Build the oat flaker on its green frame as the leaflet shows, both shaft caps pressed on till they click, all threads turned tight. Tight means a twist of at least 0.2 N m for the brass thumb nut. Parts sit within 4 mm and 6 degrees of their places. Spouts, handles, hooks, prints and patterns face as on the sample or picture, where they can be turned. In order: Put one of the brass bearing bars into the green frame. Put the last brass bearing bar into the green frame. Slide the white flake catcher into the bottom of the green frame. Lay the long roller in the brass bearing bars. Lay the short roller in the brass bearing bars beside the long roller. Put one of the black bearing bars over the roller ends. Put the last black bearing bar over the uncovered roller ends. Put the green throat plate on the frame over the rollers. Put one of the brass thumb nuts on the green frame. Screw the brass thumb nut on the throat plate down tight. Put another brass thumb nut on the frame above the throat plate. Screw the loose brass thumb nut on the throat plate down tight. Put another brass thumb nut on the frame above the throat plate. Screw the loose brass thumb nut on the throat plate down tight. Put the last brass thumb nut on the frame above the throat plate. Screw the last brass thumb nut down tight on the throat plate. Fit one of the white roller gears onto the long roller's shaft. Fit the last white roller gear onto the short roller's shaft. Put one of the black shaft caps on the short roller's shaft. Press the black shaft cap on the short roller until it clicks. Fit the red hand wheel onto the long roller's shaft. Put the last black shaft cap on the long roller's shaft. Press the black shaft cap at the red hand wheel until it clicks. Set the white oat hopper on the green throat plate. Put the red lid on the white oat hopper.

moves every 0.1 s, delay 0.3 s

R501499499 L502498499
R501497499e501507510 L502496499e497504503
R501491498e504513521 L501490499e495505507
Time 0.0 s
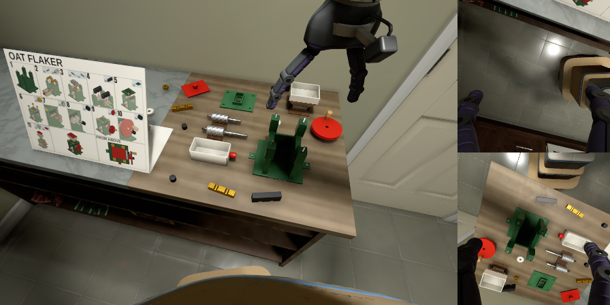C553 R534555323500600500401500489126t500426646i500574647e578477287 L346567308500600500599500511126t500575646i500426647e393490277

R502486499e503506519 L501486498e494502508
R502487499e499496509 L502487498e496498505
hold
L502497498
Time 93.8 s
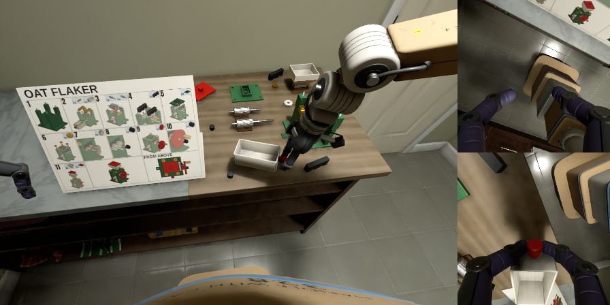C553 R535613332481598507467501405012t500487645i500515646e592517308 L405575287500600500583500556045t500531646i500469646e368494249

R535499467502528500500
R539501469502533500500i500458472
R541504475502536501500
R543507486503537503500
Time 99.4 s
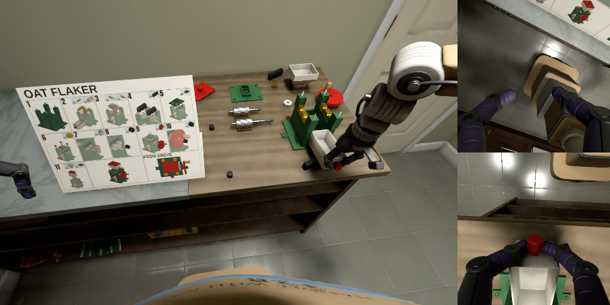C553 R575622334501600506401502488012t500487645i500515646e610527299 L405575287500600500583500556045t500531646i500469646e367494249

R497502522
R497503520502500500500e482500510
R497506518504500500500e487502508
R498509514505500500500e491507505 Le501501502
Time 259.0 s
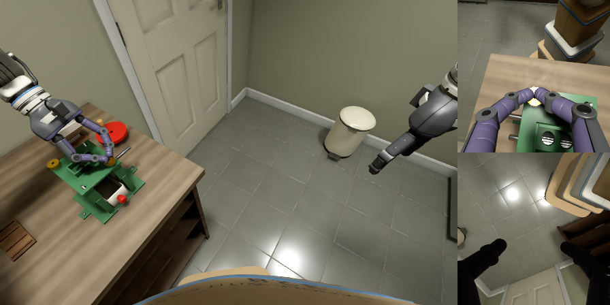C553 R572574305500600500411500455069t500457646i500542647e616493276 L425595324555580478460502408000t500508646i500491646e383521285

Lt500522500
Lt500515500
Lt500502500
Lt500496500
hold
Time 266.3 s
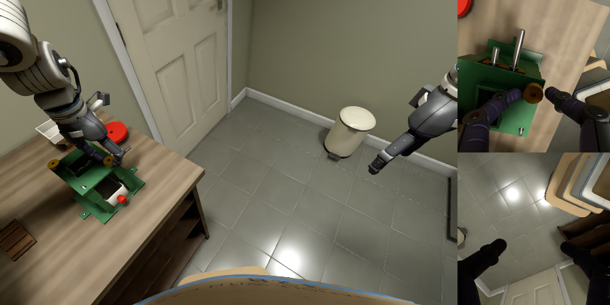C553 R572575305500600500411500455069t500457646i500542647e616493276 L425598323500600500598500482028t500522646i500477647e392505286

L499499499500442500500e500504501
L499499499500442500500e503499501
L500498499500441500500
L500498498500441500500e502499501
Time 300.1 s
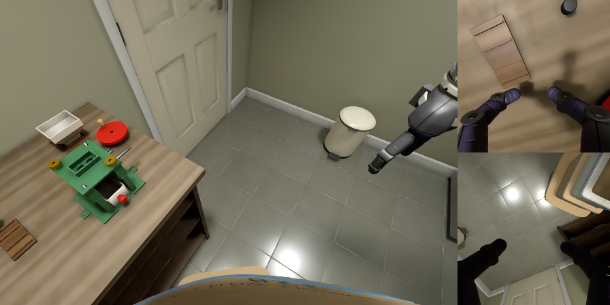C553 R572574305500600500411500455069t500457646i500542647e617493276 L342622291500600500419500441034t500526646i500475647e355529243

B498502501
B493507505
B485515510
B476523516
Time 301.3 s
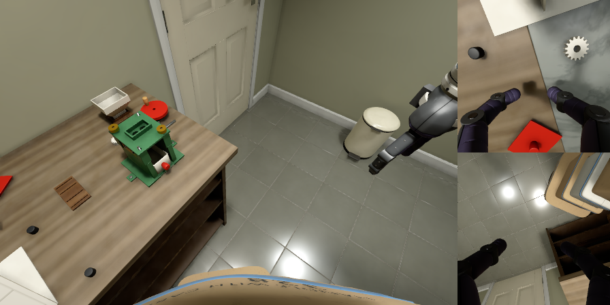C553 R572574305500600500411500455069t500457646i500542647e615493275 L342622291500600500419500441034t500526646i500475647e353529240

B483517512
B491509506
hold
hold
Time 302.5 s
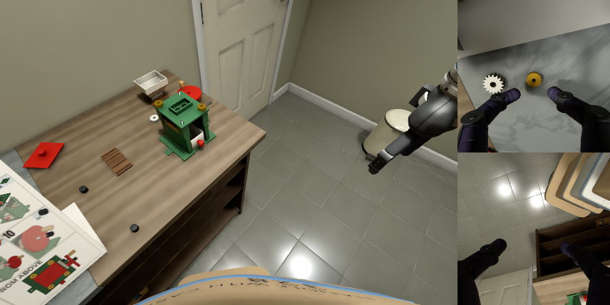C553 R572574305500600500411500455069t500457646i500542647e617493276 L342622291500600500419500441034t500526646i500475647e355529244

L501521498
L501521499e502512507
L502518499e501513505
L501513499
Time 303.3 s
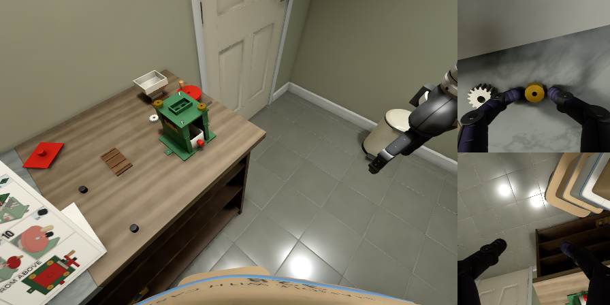C553 R572574305500600500411500455069t500457646i500542647e617493276 L342634291500600500419500441034t500526646i500475647e356534247

Lt500494500i500505500
hold
Lt500494500i500505500
Lt500494500i500505500
Lt500494500i500505500
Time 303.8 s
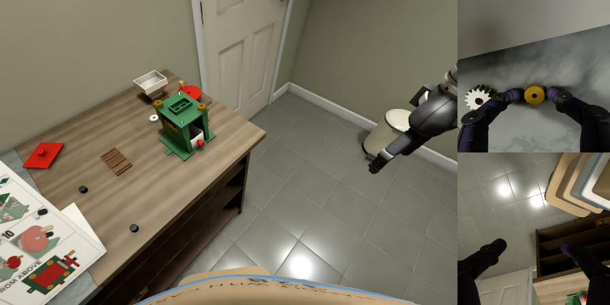C553 R572574305500600500411500455069t500457646i500542647e616493276 L342634291500600500419500441029t500523646i500477647e355534247

Lt500498499i500501499
Lt500488495i500518493
Lt500477488i500534482
Lt500469482i500544472
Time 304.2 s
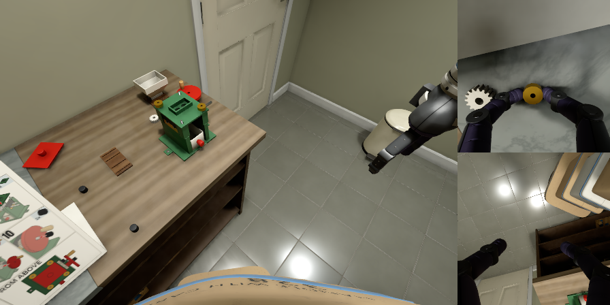C553 R572574305500600500411500455069t500457646i500542647e616493276 L342634291500600500419500441021t500518647i500480647e355534247

Lt500470483i500542473
L501493499500499500500i500543473
L502484500
L508477507500497500500
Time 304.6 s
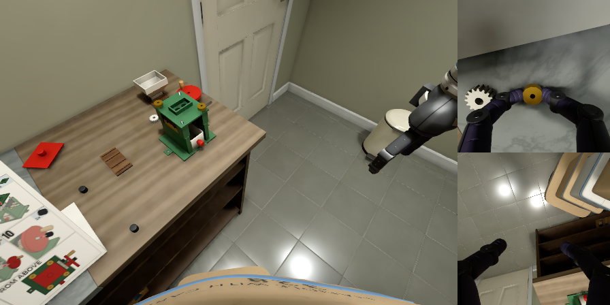C553 R572574305500600500411500455069t500457646i500542647e616493276 L342634291500600500419500441017t500516645i500482646e355534247

L517474519500493500500
L526475531500490500500
L532478538499487500500
L535480542499484500500
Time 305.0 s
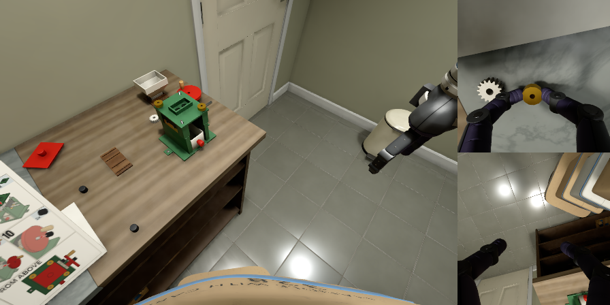C553 R572574305500600500411500455069t500457646i500542647e617493276 L346626295500600501423501437017t500515645i500482646e356532248

L536481542500483500500
L537480543500481500500e525489543
L536481541500480500500e528487542
L538479539501480500500e531484539
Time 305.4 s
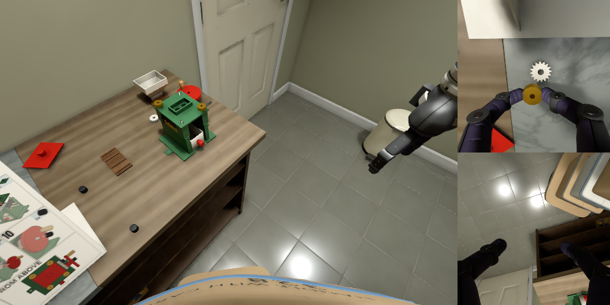C553 R572574305500600500411500455069t500457646i500542647e616493276 L357619309500600500436500424017t500515645i500482646e360530258

L541477535501480500500e531485534
L544473529501480500500e531482529
L546472521500480500500e529481523
L547471512500481500500e526479517
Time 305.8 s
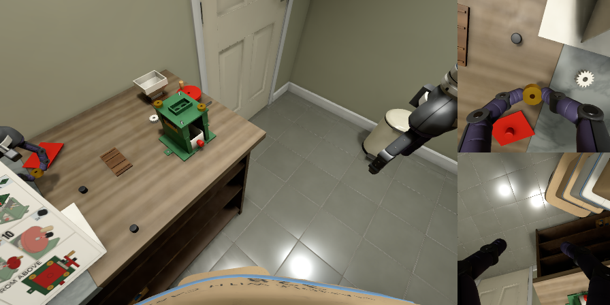C553 R572574305500600500411500455069t500457646i500542647e616493276 L373612326500600500459500409017t500515645i500482646e370525273

L549469504500483500500e523475511
L548470498500485500500e521474507
L542473495500488499500e519476504
L535478494500491499500e516482503
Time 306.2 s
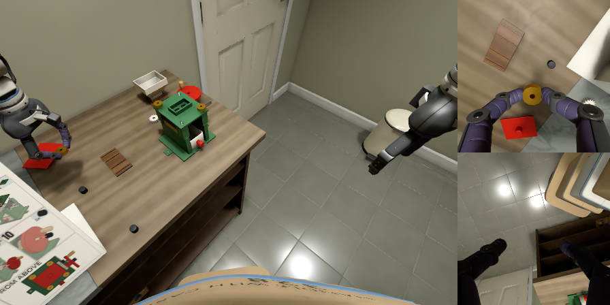C553 R572574304500600500411500455069t500457646i500542647e616493275 L395599334499600500489500401017t500515645i500482646e384514283

L525484495500494499500
L514490497500496499500
L506495498
L501498498
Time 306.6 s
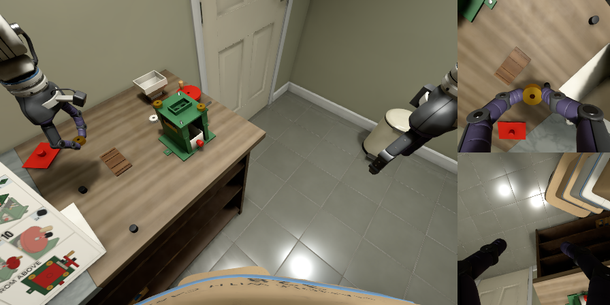C553 R572574305500600500411500455069t500457646i500542647e616493276 L410590332499600500502500400017t500515645i500482646e389505284

L499499498
hold
hold
hold
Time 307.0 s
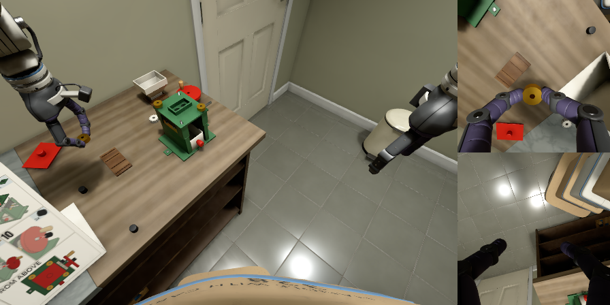C553 R572574305500600500411500455069t500457646i500542647e616493276 L411589332500600500504500400017t500515645i500482646e390505284

L498500498
hold
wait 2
B501499501
B504494504
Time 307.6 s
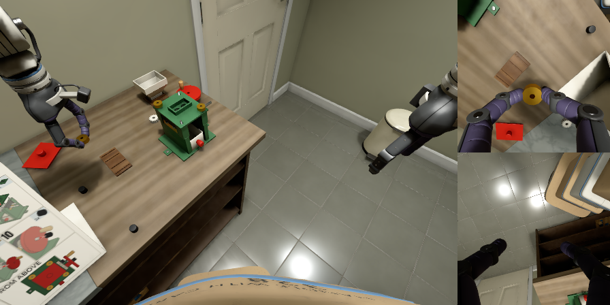C553 R572574305500600500411500455069t500457646i500542647e616493276 L411589332500600500504500400017t500515645i500482646e389505284

B509486508
B514478513
B520470518
B525462522
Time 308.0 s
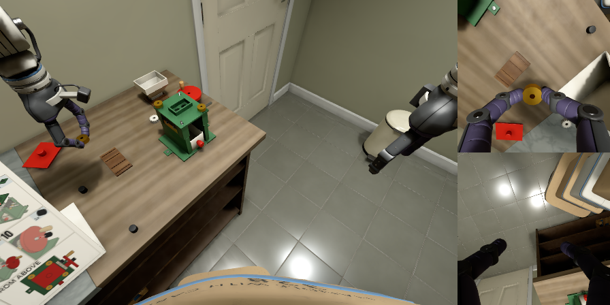C553 R572574305501600500411501455069t500457646i500542647e617493276 L411589332500600500504500400017t500515645i500482646e390505285

L501498499 B529456525
B533451529
B536447531
B538444533
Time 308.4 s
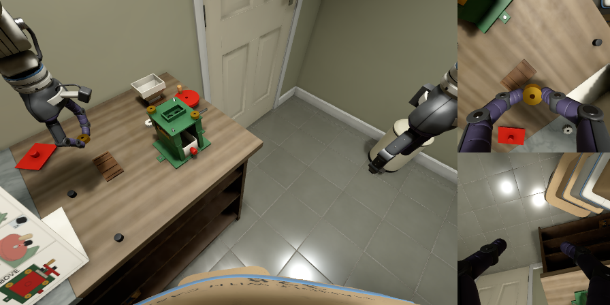C553 R572574305500600500410500455069t500457646i500542647e617493276 L411589332500600500504500400017t500515645i500482646e390505285

B540441534
B540441534
B541441535
B539443534
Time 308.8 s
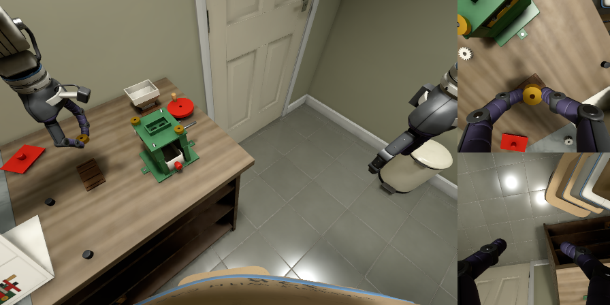C553 R572574305500600500411500455069t500457646i500542647e616493276 L411589332500600500504500400017t500515645i500482646e389505284

Lt500472485i500543472 B536447531
B533451529
B530455526
B526461523
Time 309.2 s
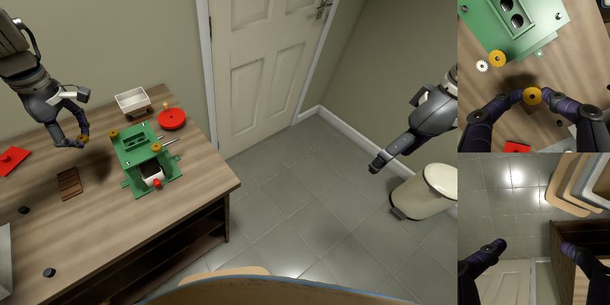C553 R571574305500600500411500455069t500457646i500542647e613493272 L411589332500600500504500400017t500515645i500482646e387505283

B522468519
B516476514
B510484509
B505492505
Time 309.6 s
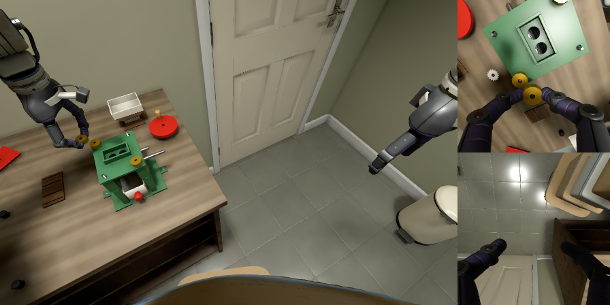C553 R571574304500600500411500455069t500457646i500542647e614493273 L410589332500600500504500400017t500516645i500482646e387505283

hold
hold
hold
hold
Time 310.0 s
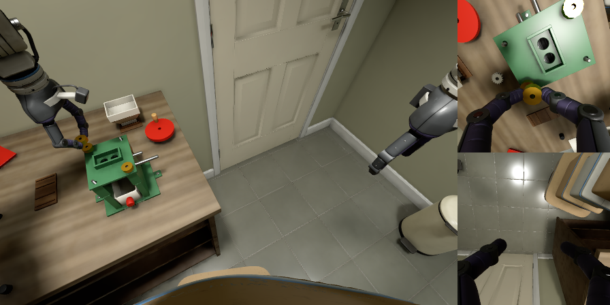C553 R571574304500600500411500455069t500457646i500542647e616493275 L410589331500600500504500400017t500516645i500482646e388505283

L506499504500498500500
L513499508500495500500
L520500513500491500500
L525500518500487500500
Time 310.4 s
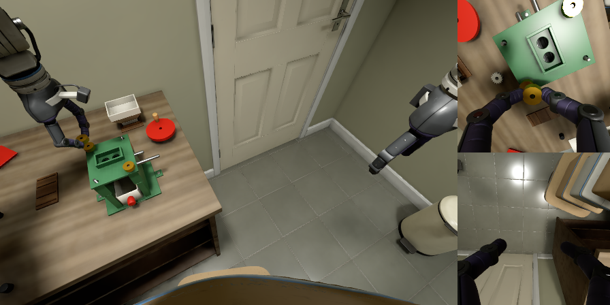C553 R572574305500600500411500455069t500457646i500542647e616493276 L411589332500600500504500400017t500516645i500482646e389505284

L527501519501486500500
L525502518501488500500
L516506511501493500500
L508509505500497500500
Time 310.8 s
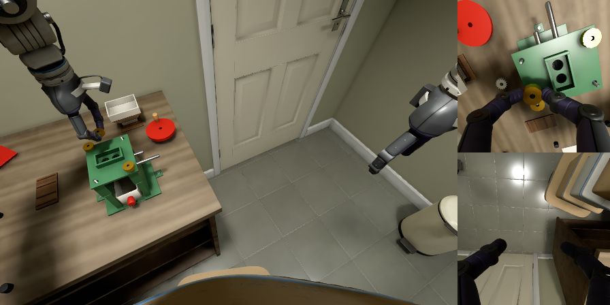C553 R572574305500600500411500455069t500457646i500542647e616493275 L421590340500600500521500402017t500516645i500482646e401508291

L502506500500499500500
hold
L499499498501500500500
hold
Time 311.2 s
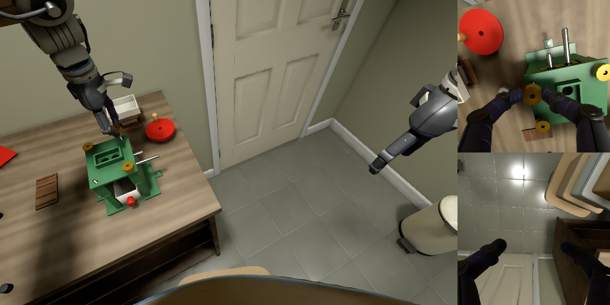C553 R572574304500600500411500455069t500457646i500542647e616493275 L426593343500600499528499404017t500516645i500482646e407510293

hold
L499504498501500500500
L499508497
L499508497501500500500
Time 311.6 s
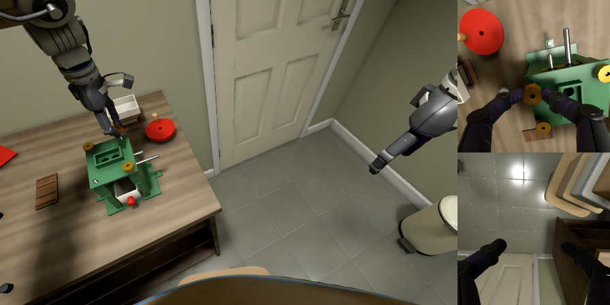C553 R572574304500600500411500455069t500457646i500542647e616493275 L426593343500600500528500404017t500516645i500482646e407511294

L499505498
L500503498501500500500
L500502498
L499503498
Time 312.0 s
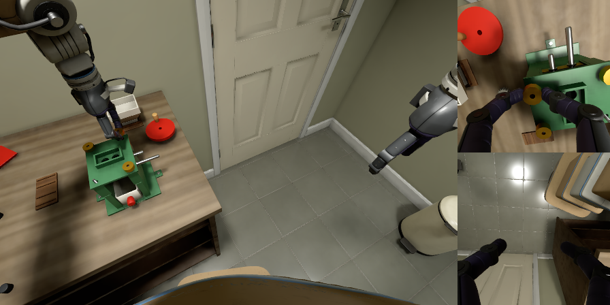C553 R572574304500600500411500455069t500457646i500542647e616493275 L426596343500600501528501404017t500516645i500482646e405512294

L499504498
L499505498
L499504499
L500501499
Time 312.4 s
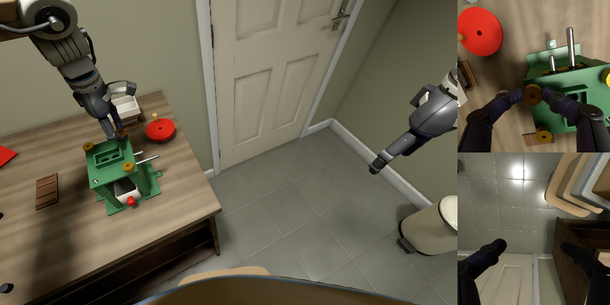C553 R572574305500600500411500455069t500457646i500542647e616493276 L426597343500600502528502404017t500516645i500482646e405513294

hold
hold
hold
L500500499500509500500t500477489i500537479
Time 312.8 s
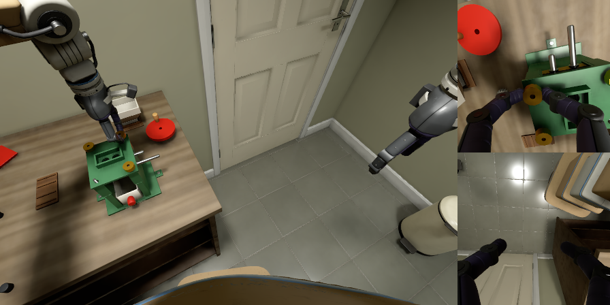C553 R572574305500600500411500455069t500457646i500542647e616493276 L426598343499600502528502404017t500516645i500482646e405514294

L500500499500519500500t500482493i500530485
L500500499500535500500t500485494i500526488e505494500
L500501499499550500500t500487495i500522490
L500501499499558500500t500489496i500519492
L499500499499559500500t500490497i500516494
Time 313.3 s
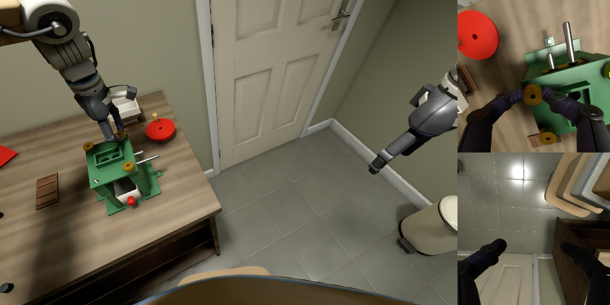C553 R572574305500600500411500455069t500457646i500542647e616493276 L426598343500600502510502401017t500516646i500482646e405512294

L499500499500559500500t500490497i500515495e505500502
L499501499500560500500e503503502
L499501499500559500500t500490497i500514495e503506503
L499501499500560500500t500491497i500513495
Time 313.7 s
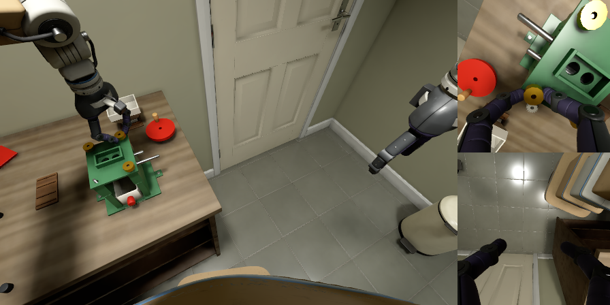C553 R572574305500600500411500455069t500457646i500542647e616493276 L426598343500600500444500417018t500518646i500483645e407510294

L499501499500560500500t500492498i500512496e504502502
L499500500500560500500i500511496e503503502
L500501500500559500500
L500501500500560500500t500493498i500510497e502504501
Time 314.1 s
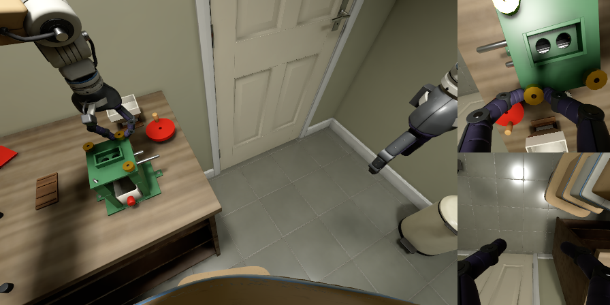C553 R572574305500600500411500455069t500457646i500542647e616493276 L425598343500600500400500497019t500518646i500483646e408510294

L500500500501560500500
L500500500500558500500t500494498i500509497e502503501
L500500500500559500500e502502501
L500501500500560500500t500495498i500509497e502504502
